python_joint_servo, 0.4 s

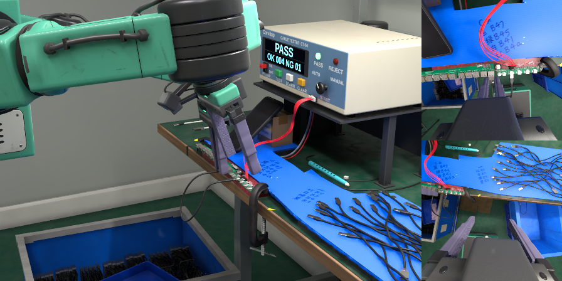R joints 102 39 -101 104 -100 75 -114, 460 -71 124, 35 0 -94, 1 -100 0, 79. L joints 69 39 -83 91 68 -80 51, 537 162 11, 12 0 -99, -3 -100 0, 11. Torso joints 685. Camera -1 -948 497, 40 86 -33, 91 -42 -1
right.servo_j([1.781, 0.688, -1.767, 1.812, -1.753, 1.317, -1.992])
right.gripper.move(0.079)
left.servo_j([1.211, 0.679, -1.452, 1.592, 1.190, -1.395, 0.896])
left.gripper.move(0.011)
torso.move(0.685)

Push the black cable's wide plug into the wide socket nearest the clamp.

right.servo_j([1.782, 0.690, -1.767, 1.817, -1.754, 1.318, -1.988])
left.servo_j([1.203, 0.710, -1.449, 1.642, 1.165, -1.383, 0.920])
left.gripper.move(0.000)
